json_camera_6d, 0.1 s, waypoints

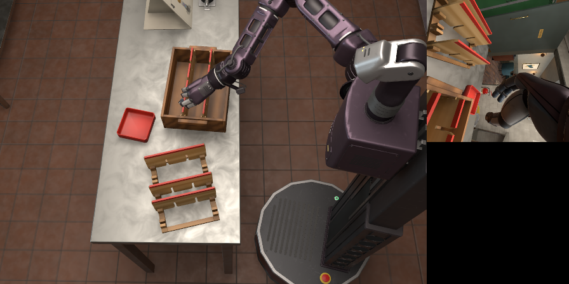R -79 -138 1360, -55 1 83, -60 69 -41, 28, tips 13 19 105, 20 60 106, 5 59 105, -8 34 56, -18 33 50. Base. Camera 1370, -4 -42 -91
{"arm": {"position": [-0.079, -0.138, 1.360], "rotation": [0.584, 0.721, 0.373, -0.596, 0.693, -0.406], "gripper": 0.028, "thumb": [0.013, 0.019, 0.105], "index": [0.020, 0.060, 0.106], "middle": [0.005, 0.059, 0.105], "ring": [-0.008, 0.034, 0.056], "little": [-0.018, 0.033, 0.050]}, "base": [0.000, 0.000, 0.000]}

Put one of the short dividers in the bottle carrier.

{"arm": {"position": [-0.089, -0.111, 1.348], "rotation": [0.661, 0.617, 0.426, -0.440, 0.779, -0.446], "gripper": 0.029, "thumb": [0.013, 0.018, 0.105], "index": [0.020, 0.060, 0.106], "middle": [0.005, 0.060, 0.105], "ring": [-0.008, 0.034, 0.056], "little": [-0.017, 0.033, 0.050]}, "base": [0.000, 0.000, 0.000]}
